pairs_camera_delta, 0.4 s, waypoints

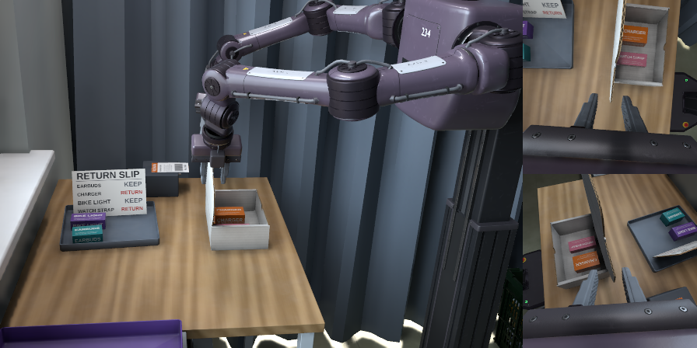R -149 -114 1719, -12 93 -34, -99 -12 3, 35. L -114 9 1417, -12 71 70, 98 0 17, 35. Base. Camera 792, 6 -92 -39

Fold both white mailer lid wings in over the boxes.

R: position x=-10 y=+1 z=-15 rotation rx=+21.8 ry=-9.7 rz=-5.6 | L: position x=+2 y=+0 z=+1 | base forward=+0 left=+0 turn_left=+0.0
